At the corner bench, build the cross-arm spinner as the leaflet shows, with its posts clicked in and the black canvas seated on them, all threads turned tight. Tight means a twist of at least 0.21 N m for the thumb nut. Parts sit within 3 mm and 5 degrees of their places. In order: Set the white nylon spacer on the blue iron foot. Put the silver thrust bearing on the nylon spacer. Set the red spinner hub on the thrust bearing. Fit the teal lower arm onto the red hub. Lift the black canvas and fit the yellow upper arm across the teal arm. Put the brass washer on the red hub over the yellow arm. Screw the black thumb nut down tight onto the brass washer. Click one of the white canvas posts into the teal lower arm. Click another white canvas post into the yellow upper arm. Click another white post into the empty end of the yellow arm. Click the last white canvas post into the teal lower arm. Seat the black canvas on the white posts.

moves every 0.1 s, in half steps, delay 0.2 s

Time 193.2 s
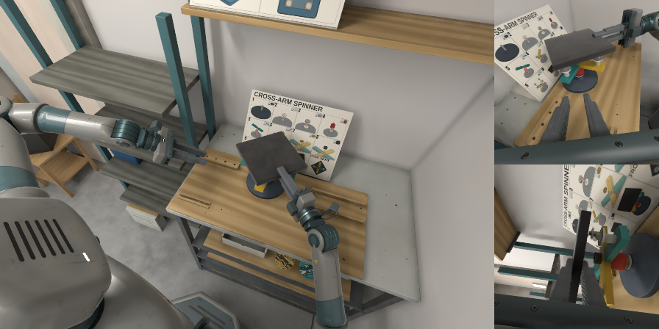C550 R538669380461500592500600500016e568711245 L472668392582556511513500401028e334612379

R499504499
hold
hold
hold
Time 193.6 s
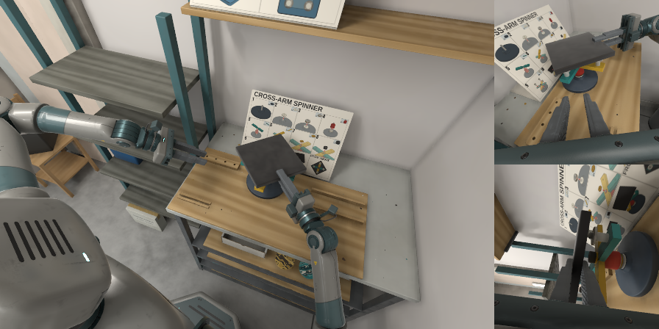C550 R538672380460500592500600500016e567712243 L472668392582556511513500401028e334612379

R500502497503500500500
R499506499
R499512499
R499512499
R500514497
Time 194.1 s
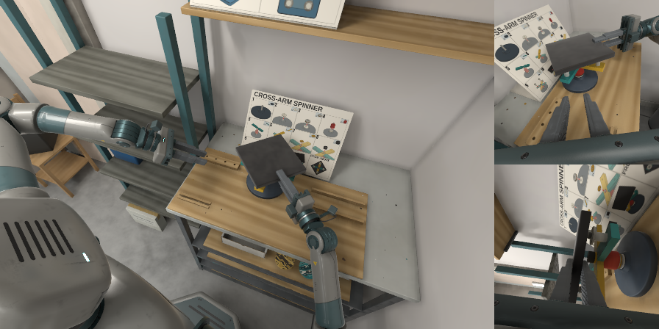C550 R538673380460500592500600500016e567712243 L472668392582556511513500401028e334612379

R500514497
hold
hold
hold
